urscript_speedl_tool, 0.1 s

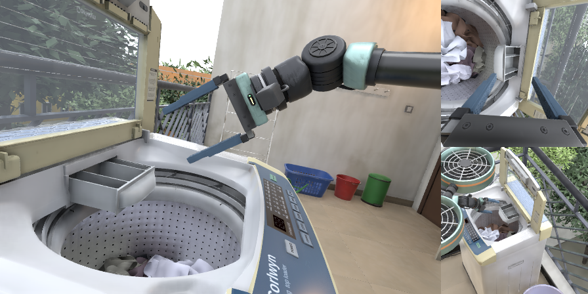R -51 78 393, -80 59 13, -58 -81 10, 80. Camera 1040, 4 22 97, 98 -17 0

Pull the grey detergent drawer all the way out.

halt
